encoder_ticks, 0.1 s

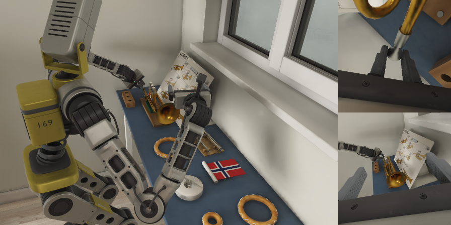R joints 18 47 18 123 -66 67 -29, 397 -206 348, 42 91 -7, 91 -42 2, 110. L joints 80 73 -100 112 -152 66 -31, 505 417 76, 64 39 -66, -76 17 -63, 25. Torso joints 333. Base. Camera -103 -907 763, 45 73 -52, 86 -51 2
2255,2583,2251,3449,1296,2811,1714,110,2956,2880,905,3326,315,2794,1700,25,333,0,0,2048

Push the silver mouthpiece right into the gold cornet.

2255,2583,2251,3449,1296,2811,1714,110,2956,2880,905,3326,315,2793,1700,42,333,0,0,2048
